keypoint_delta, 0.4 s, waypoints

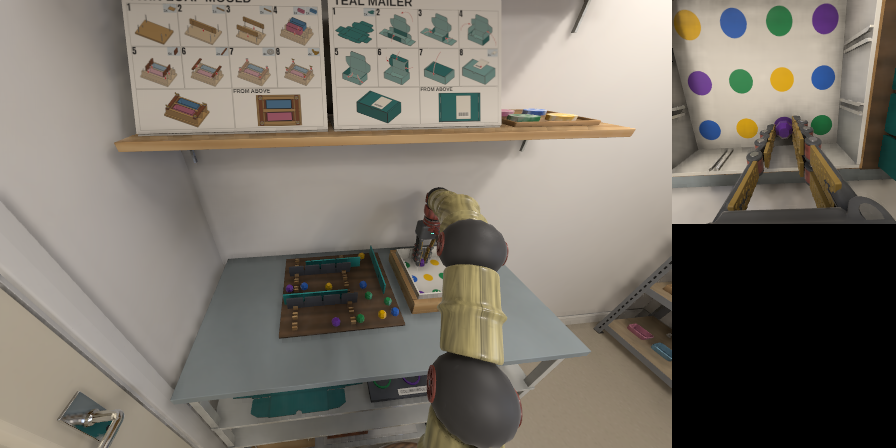R 353 657 714, -1 100 -1, -99 -1 -11, 26. Base. Camera 707, 0 56 83, 100 0 0

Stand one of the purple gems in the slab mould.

R500503499516500504486501501 B500500500
